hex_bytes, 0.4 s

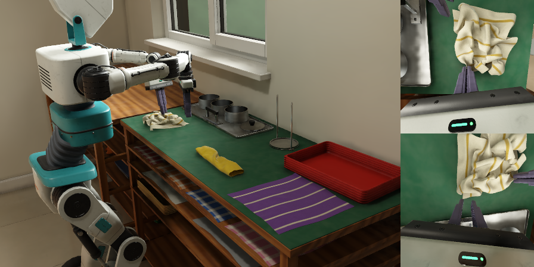R -91 656 2003, 1 100 1, -19 0 98, 24. L -213 680 2123, 12 98 -16, -80 0 -60, 2. Base. Camera 702, -2 35 94, 100 5 0

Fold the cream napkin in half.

81983A7FF7FA805599C9F800800800800800800FFF800800800
